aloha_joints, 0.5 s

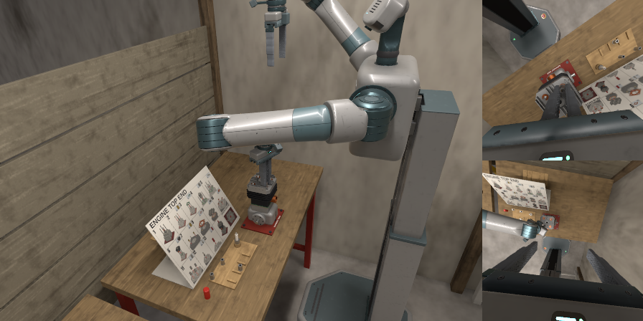R joints 134 24 -90 103 -47 97 -98, 438 -61 705, 0 0 -100, 0 -100 0, 128. L joints 90 29 -113 127 -104 72 -104, 436 100 238, 0 0 -100, 41 91 0, 14. Torso joints 924. Base. Camera 50 1110 977, 38 -78 -50, -91 -40 -6
[1.569, 0.503, -1.964, 2.219, -1.822, 1.259, -1.810, 0.11, 2.330, 0.421, -1.577, 1.796, -0.823, 1.701, -1.718, 1.00, 0.924, 0.000, 0.000, 0.000]

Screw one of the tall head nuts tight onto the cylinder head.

[1.571, 0.503, -1.964, 2.220, -1.820, 1.259, -1.823, 0.20, 2.331, 0.421, -1.577, 1.796, -0.822, 1.700, -1.717, 1.00, 0.924, 0.000, 0.000, 0.000]
